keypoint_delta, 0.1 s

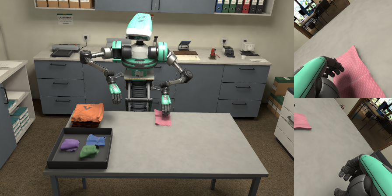R -197 865 1700, 0 100 0, 52 0 -86, 26, tips 15 27 124, 21 67 125, 4 68 125, -13 68 122, -27 70 110. L 161 971 1743, -1 100 -6, -6 5 100, 74, tips 15 -3 124, 21 -91 125, 4 -92 125, -12 -92 122, -27 -92 108. Base. Camera 1012, 1 44 90, 100 -3 0

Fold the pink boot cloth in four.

R500500500503499496498499504t500500500i500500500m500499500r500500500l500500500 L497498535503503478502494495t500497500i500504500m500505500r500504500l500502500
